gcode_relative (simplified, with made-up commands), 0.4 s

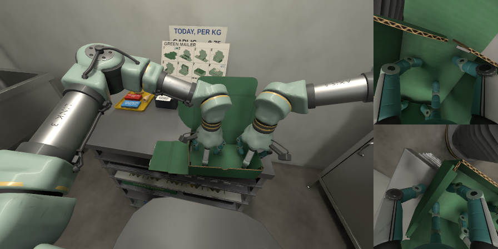R 442 -141 878, 0 0 -100, -13 99 0, 45, tips 0 -31 146, 27 16 147, -26 15 146. L 436 8 866, 1 0 -100, 52 86 0, 66, tips 0 46 146, 33 -19 145, -34 -19 145. Base. Head 11 41. Camera 106 17 1303, 73 15 -66, 20 -98 0

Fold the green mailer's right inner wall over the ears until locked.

T1 G91 G1 X9.4 Y-0.6 Z-4.1 A-2.3 B1.1 C0.1 S31.5
T1 M100 (thumb) 0.0 7.3 0.6
T1 M100 (index) -7.2 -4.0 0.0
T1 M100 (middle) 5.6 -1.5 0.6
T2 G91 G1 X0.0 Y0.0 Z0.0 A0.0 B0.0 C0.0 S77.2
T2 M100 (middle) -1.0 0.2 0.2
